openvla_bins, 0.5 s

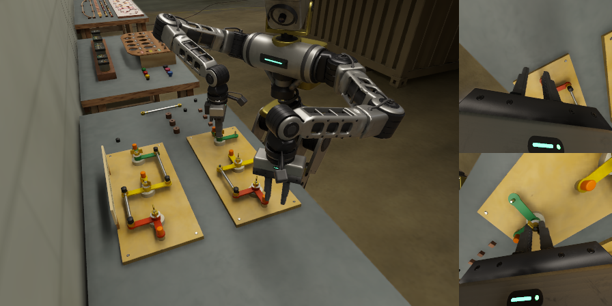R -36 -74 1107, 1 82 58, -8 58 -81, 15. L 114 107 765, 1 82 57, -94 -19 28, 28. Base. Camera 1496, -1 -82 -58

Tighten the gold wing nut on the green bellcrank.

128 128 128 128 130 129 110 128 128 128 128 128 128 65 128 128 128
